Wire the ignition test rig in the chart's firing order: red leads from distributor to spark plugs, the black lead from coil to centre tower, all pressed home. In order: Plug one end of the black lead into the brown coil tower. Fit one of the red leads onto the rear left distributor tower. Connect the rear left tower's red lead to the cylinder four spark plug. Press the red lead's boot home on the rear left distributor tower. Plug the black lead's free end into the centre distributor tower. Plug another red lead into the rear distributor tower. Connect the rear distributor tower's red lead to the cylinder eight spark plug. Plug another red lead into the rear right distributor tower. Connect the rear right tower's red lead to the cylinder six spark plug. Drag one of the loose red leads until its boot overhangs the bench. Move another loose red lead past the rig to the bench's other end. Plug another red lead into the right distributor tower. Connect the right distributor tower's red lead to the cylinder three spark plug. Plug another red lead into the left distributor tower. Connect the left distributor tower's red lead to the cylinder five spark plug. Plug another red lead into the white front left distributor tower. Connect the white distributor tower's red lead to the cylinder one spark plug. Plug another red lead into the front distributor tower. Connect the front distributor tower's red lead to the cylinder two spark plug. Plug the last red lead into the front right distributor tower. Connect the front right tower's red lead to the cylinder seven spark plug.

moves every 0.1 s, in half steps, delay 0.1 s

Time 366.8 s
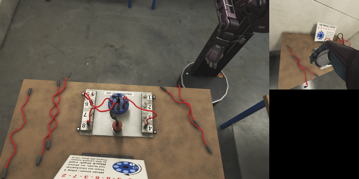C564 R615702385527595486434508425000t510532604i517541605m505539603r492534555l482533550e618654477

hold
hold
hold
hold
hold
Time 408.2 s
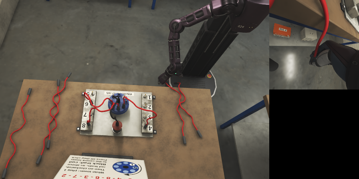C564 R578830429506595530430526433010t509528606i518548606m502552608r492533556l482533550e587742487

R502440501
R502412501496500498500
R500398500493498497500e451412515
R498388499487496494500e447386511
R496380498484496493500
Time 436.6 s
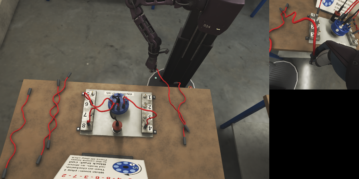C564 R552773423536593509453527416010t510529605i518550607m503554609r492533556l482533550e512691485

R439426442478512501500
R432434436478512501500
R428440437478512501500
R423450441478512501500
R414462448478512501500
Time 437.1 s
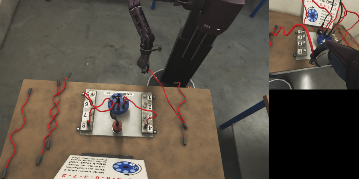C564 R537758409536593491445513417009t510530605i518549607m503554609r492533556l482533550e511681486

R402480454478512501500
R397498460478510501500
R394506463478510501500
R397508466482508501500
R414506468487508501500
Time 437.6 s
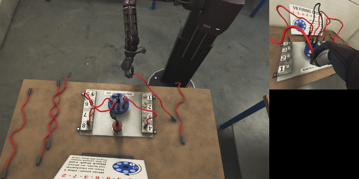C564 R509756397534589469438497422009t508530605i518549606m503555609r492533556l482533550e510682485

R433504469489506500500
R443504472491504500500
R443504470493504501500
R444506464e500528461
R447506456
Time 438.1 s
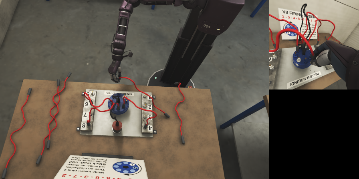C564 R494757390533586462435492424009t508530605i518549606m503555609r492533556l482533550e510687480

R454506446
R468512426
R481518410499500502500
R495526414
R501528435
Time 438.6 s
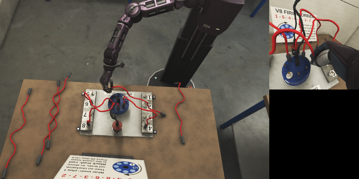C564 R485761370534586462435492424009t507530605i518548606m504555609r492533556l482533550e515702460

R503522464
R504512486
R503506497
hold
hold
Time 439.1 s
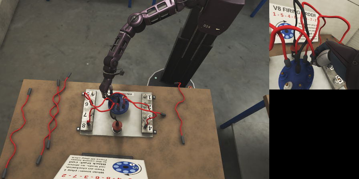C564 R485765365533586462435492424009t507530605i518548606m504555609r492533556l482533550e518706453

hold
hold
hold
hold
hold
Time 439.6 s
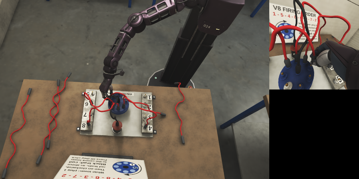C564 R485765365533586462435491424009t507530605i518548606m504555609r492533556l482533550e518706453

R505496502
hold
hold
hold
hold
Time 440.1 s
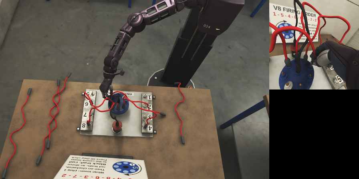C564 R485765366533587462435491424009t506530605i518548606m504555609r492533556l482533550e518706454

hold
hold
hold
hold
hold
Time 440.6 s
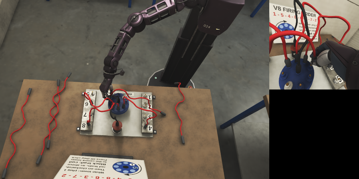C564 R485765366533586462435491424008t506530605i518547606m504555609r492533556l482533550e518706454

hold
R504512502500500491500
R506524501498498484500
R508528501498498484500
R505520502498500490500
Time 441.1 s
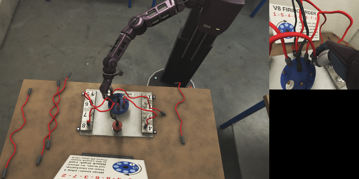C564 R485767365539584461435495424008t507531605i518547606m504555609r492533556l482533550e519708451

R507518503
R507518503t503505499
R506516501t504506498
R506518501t505508498
hold
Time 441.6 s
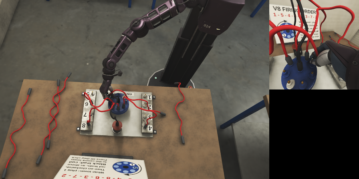C564 R486770366541582461435497424000t511534604i517541604m504543605r492533556l482533550e522711448

Rt500502500
Rt498500500
Rt498500500
hold
hold
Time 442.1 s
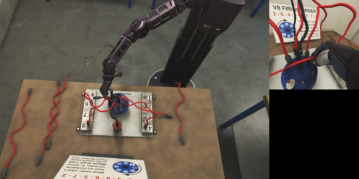C564 R486771365541582461435497424000t509533604i517540604m504542604r492533556l482533550e522711448

hold
hold
R504498502
R504502502
R504510502
R504516500
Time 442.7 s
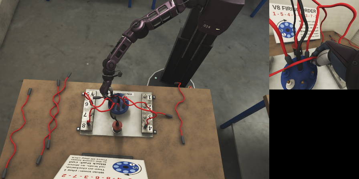C564 R486771365541582461435497424000t509533604i517540604m504542604r492533556l482533550e522711448

R504518500
R509522500
R509520500
hold
Rt499503499
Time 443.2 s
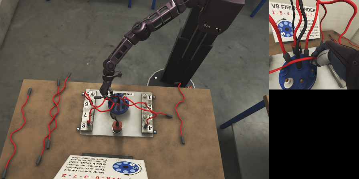C564 R485774366541582460434496425000t510531605i517540603m504538601r492533556l482533550e524713445

Ri500501501
Ri500502501
hold
hold
R505502498t503491499i503519502m501519503
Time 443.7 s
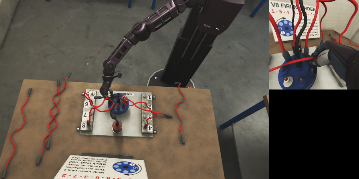C564 R485774366541582461434497425000t509531605i517538603m504538602r492533556l482533550e525713444

R502500501i504522502m502524503
R500498500t503492500i504523502m503526504
Ri504525502m503522503
R501500498i500505501m500502501
Ri499496501m499494500
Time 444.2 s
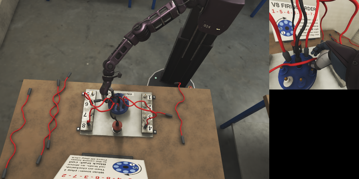C564 R485775366541582461435497424029t512522604i521562604m507565605r492533556l482533550e525713444

Ri498492501m499491500
hold
hold
hold
hold
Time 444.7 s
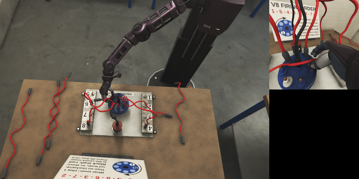C564 R485775366541582461435497424023t513522605i520557606m506557605r492533556l482533550e525713444

hold
hold
hold
hold
hold
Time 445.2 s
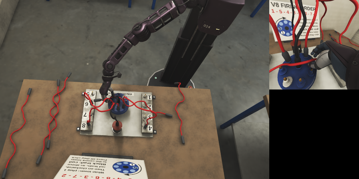C564 R485775366541582461435497424023t513522605i520557606m506557605r492533556l482533550e525713444

hold
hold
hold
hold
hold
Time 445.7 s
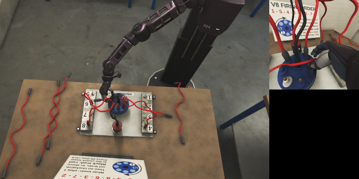C564 R485775366541582461435497424023t513522605i520557606m506557605r492533556l482533550e525713444

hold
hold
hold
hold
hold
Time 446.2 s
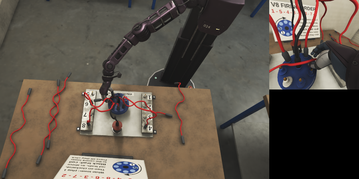C564 R485775366541582461435497424023t513522605i520557606m506557605r492533556l482533550e525713444

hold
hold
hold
R502478505t500505500i500494500m500495500
R502460510
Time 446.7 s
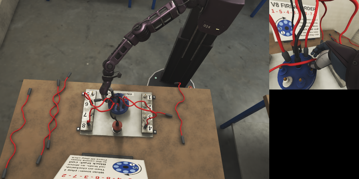C564 R485775366541582461435497424023t513522605i520557606m506557605r492533556l482533550e525713444

R503458512t500505500i500494500m500495500
R505470513t500505500i500494500m500495500
Rt500505500i500494500m500495500
Rt500505500i500494500m500494500
R504498500t500506500i500493500m500494500
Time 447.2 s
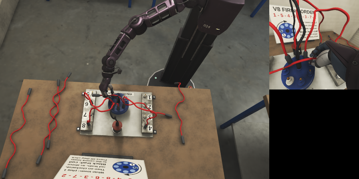C564 R485768368541582461435497424008t512528605i520548606m506550606r492533556l482533550e520709453

Rt500506500i500493499m500494500
Rt500507499i500494498m499493499
Rt500504499i500495498m499492498
R504498502t501510497i499496498m499495497
Rt501516495i497494498m499493496r500500498l500500499
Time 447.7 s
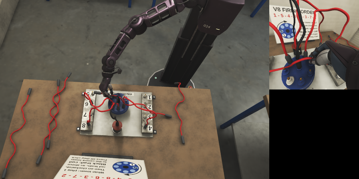C564 R485768368541582461435497424000t512530606i521542605m506544607r492533556l482533550e520709453

Rt502522492i496491497m499490495l500500498
Rt502523491i496490496m499490494r500500497
Rl501500498
Rr500500498l501501498
Rr500500498
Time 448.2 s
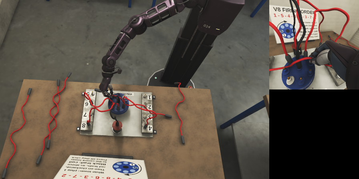C564 R485768369541582461435497424000t512532605i520541605m505542605r492533553l482533548e519709453

Rr500500498l500500498
Rr500500498l500500498
R506484507502502501500r500500498e485480518
R510462516504504502500r500500498l500500498
R518444532503506503500r500501498
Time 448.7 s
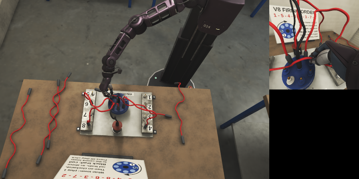C564 R485766369541583461434497425000t512532605i520542605m505542605r492533550l482534545e517706457

R530434546505508504500l500501499
R544444562505510502500m500492496l500501499
R558460575505510502500r500501499
R568480583505510502500
R570492584505508502500
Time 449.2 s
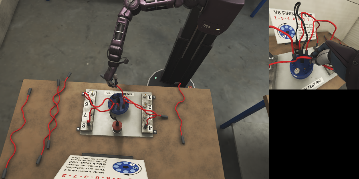C564 R494754383535586462429498430000t512533605i520543606m506542605r492535548l482535543e510687477

R570498582505508502500r499501499
R570502582505508502500
R559502568505508502500
R535500540r500501500
hold
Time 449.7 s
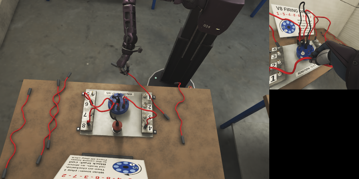C564 R509754402530588463424499435000t512533605i520543606m506542605r491536547l482535543e511676488

R500500500500500500500
hold
hold
hold
hold
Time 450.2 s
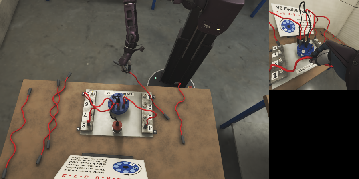C564 R509754403530588463424499435000t512533605i520543606m506542605r491536547l482535543e511676488

hold
R501502498
hold
hold
hold
R503498499
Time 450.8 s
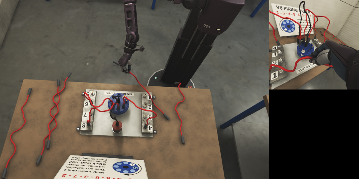C564 R509754403530588463424499435000t512533605i520543606m506542605r491536547l482535543e511676488

hold
R502498496
R500498496 B499502499
R499500493500498500500 B499503497
R498498490 B498505495
R497498488500498500500 B498506495
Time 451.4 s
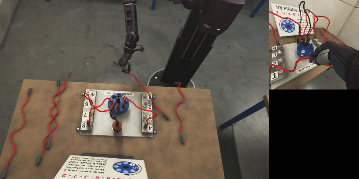C564 R509754403530588463424499435000t512533605i520543606m506542605r491536547l482535543e512677488

R493498486500498500500 B497507494
R492498483500496500500 B497508493
R490500482500496500500 B496509491
R489500480499496502500 B496510490
R488498477499496502500 B495511490
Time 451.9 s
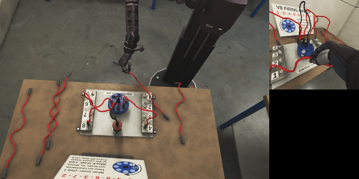C564 R509754403530588463424499435000t512533605i520543606m506542605r491536547l482535543e517680490

R487498475500496500500 B495512489
R486498472500494500500 B495513488
R486498474500494500500 B494514487
R485500471500494500500 B494515487
R485498471500496500500 B494515487
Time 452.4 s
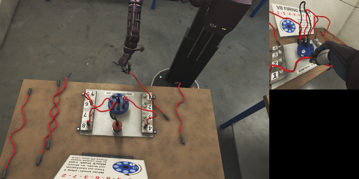C564 R509754402530588463424499435000t512533605i520543606m506542605r491536547l482535543e525685492

R484498468499494502500 B494515486
R482500468499494502500 B494516486
R481500469500494500500 B494516486
R484498468500494500500 B493516486
R484498468500494500500 B493516485
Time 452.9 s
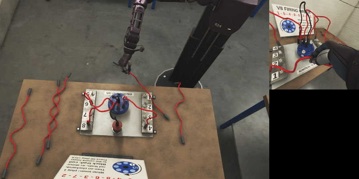C564 R509754402530588463424499435000t512533605i520543606m506542605r491536547l482535543e532688492

R484498468499494502500 B494516485
R484498468501494503500 B494515486
R484498468501494503500 B494515486
R483500470500494500500 B494515487
R485498471 B494514487
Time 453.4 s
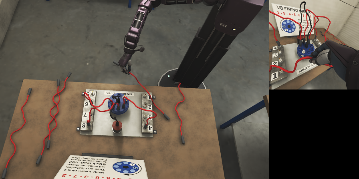C564 R509754402530588463424499435000t512533605i520543606m506542605r491536547l482535543e543694489

R486498472500496500500 B494513488
R489498475500494500500 B495512489
R488498477 B496512489
R488498477499496502500 B496511490
R489498480 B496510491
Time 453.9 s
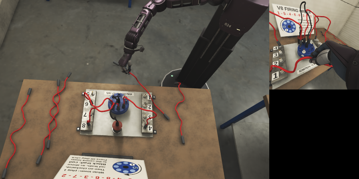C564 R509754402530588463424499435000t512533605i520543606m506542605r491536547l482535543e549697486

R492500483500496500500 B496509492
R493498486 B497507493
R495498487500498500500 B497506495
R496498489 B498505496
R498500495502498501500 B499504497
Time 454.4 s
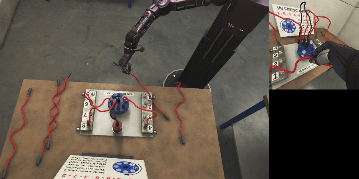C564 R509754401530588463424499435000t512533605i520543606m506542605r491536547l482535543e556700482

R502498496 B499502498
hold
hold
R502498501
hold
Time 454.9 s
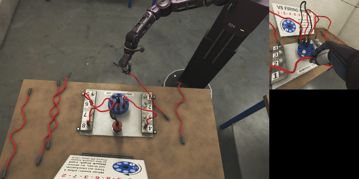C564 R509754401530588463424499435000t512533605i520543606m506542605r491536547l482535543e556700482

hold
hold
hold
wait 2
R504496500e498506504
Re497510507
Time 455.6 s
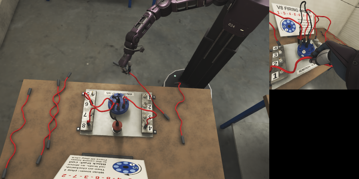C564 R509754401530588463424499435000t512533605i520543606m506542605r491536547l482535543e556700482

R502496501e496514509
R502496501e493516510
Re495520511
Re495522511
Re496524509
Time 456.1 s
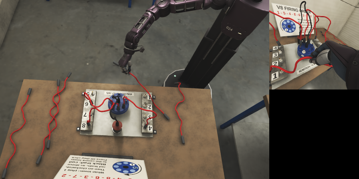C564 R509754401530588463424499435000t512533605i520543606m506542605r491536547l482535543e555703484

Re496524509
Re497524507
Re498520505
R502500501e498518504
Re499514502
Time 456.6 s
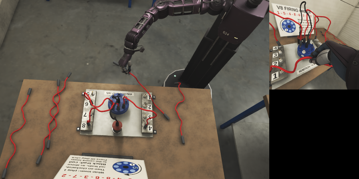C564 R509754401530588463424499435000t512533605i520543606m506542605r491536547l482535543e554710486

R504500500
hold
hold
hold
hold
R529518524501502503500
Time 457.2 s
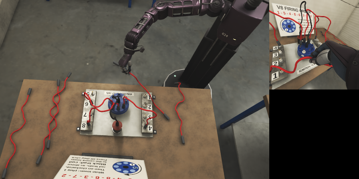C564 R509754401530588464424499435000t512533605i520543606m506542605r491536547l482535543e554711486

R557536550505502504500
R575546567504504506500
R577546568504504506500
R579548564506504507500
R578548560506504505500
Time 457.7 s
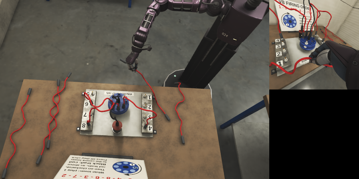C564 R521763413525590465422497437000t512533605i520543606m506542605r491536547l482535543e556707502

R580550556506504505500
R580550556506504505500
R584550553506504507500
R587550550506504507500
R588548544506504507500
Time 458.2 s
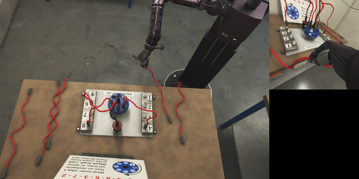C564 R542776429518594469420496440000t512533605i520543606m506542605r491536547l482535543e559702514

R588550538506504507500
R588550520506504507500
R582550502504504506500
R566544481505504504500
R549536465e500562465
